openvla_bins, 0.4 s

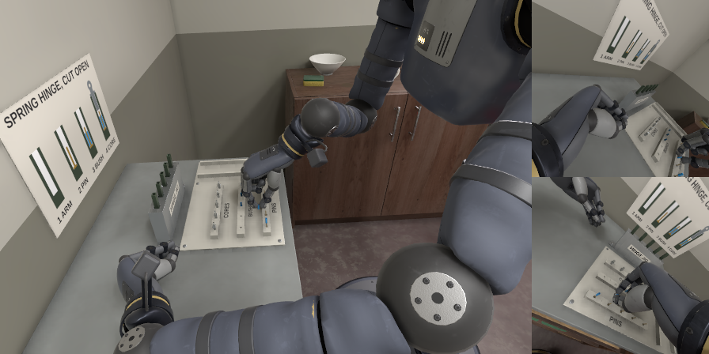R -14 55 702, -6 82 58, -100 -2 -7, 0, tips 15 40 124, 16 57 125, 6 44 72, -10 40 64, -22 39 58. L -170 127 577, 32 -24 91, 94 17 -29, 0, tips 14 -39 123, 21 -48 125, 4 -49 125, -12 -51 122, -28 -53 110. Base. Camera 499, -3 -81 -58

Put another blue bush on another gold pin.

137 129 129 128 128 128 0 128 128 128 128 128 128 128 128 128 128 128 128 128 128 128 128 128 128 128 128 128 0 128 128 128 128 128 128 128 128 128 128 128 128 128 128 128 128 128 128
